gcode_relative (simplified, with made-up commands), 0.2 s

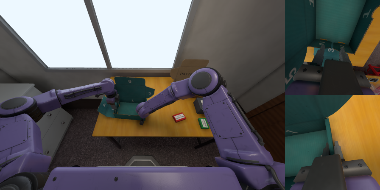R 503 -27 791, 52 -10 -85, -9 -99 6, 15. L 514 206 841, 1 0 -100, -100 9 -1, 50. Base. Head 0 52. Camera 121 -1 1456, 62 0 -79, 0 -100 0

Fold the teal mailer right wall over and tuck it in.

T1 G91 G1 X0.2 Y0.1 Z0.5 A-0.2 B0.1 C0.1 S9.9
T2 G91 G1 X0.0 Y0.0 Z0.0 A0.0 B0.0 C0.0 S51.8
